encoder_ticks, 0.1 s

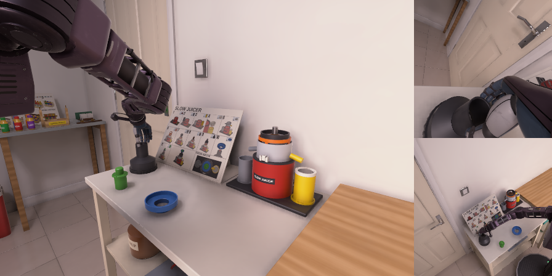R joints 64 7 -78 59 38 -55 45, 627 46 122, 0 -1 -100, 97 26 0, 53, tips 13 9 105, 18 74 106, 3 76 105, -10 78 103, -23 79 90. Torso joints 714. Base. Camera -184 -457 367, 94 24 -24, 24 -97 -2
2774,2128,1159,2715,2478,1425,2559,53,13,9,105,18,74,106,3,76,105,-10,78,103,-23,79,90,714,0,0,2048

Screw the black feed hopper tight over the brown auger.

2758,2116,1156,2683,2465,1454,2557,63,13,1,105,18,77,105,3,78,105,-10,78,103,-24,79,91,714,0,0,2048
